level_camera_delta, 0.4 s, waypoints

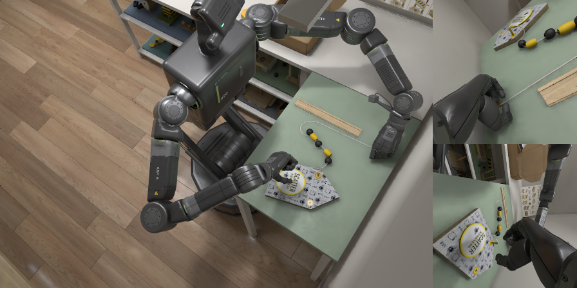R 59 1162 451, 59 79 -16, 27 0 96, 22, tips 15 21 124, 15 73 125, 6 43 74, -10 40 66, -21 39 60. L 375 1288 564, 0 100 -1, 56 0 83, 4, tips 18 -33 106, 18 -61 107, 7 -43 74, -10 -40 66, -21 -39 59. Base. Camera 1283, -14 89 44, 99 16 0

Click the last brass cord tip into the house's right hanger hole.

R500500500500500500501t500499500i500499500m500500500r500500499l500500500 L500502501500500500496t500495500i501507500m499500499r500500500l499500500 B500500500
